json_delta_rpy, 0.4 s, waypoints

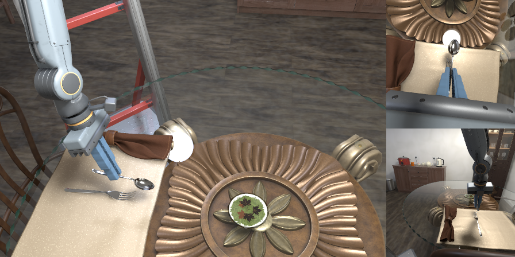R 612 -243 859, 29 12 -95, 67 -73 11, 7. Camera 1199 -381 1603, -58 38 -73, 58 81 -4

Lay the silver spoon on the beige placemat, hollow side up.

{"arm": {"position": {"x": -0.9, "y": -88.8, "z": -10.8}, "rotation": {"roll": 8.0, "pitch": -8.3, "yaw": 4.2}, "grip": 0.00}}
